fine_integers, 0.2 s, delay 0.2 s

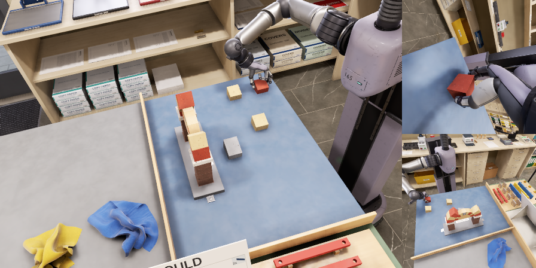R 241 -323 23, 9 32 -94, -97 25 0, 43, tips 12 11 104, 19 66 105, 5 66 105, -8 34 49. Base. Camera 898 499 868, -27 -63 -73, -86 49 -10
24127,-32300,2290,-17439,22621,3004,4259,1235,1111,10420,1950,6626,10506,539,6634,10501,-818,3393,4938,0,0,0

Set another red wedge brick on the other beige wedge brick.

25904,-31291,6749,-16547,23362,2678,2755,1520,3376,9980,1860,5507,10326,496,5513,10205,-819,3443,4787,3,16,0
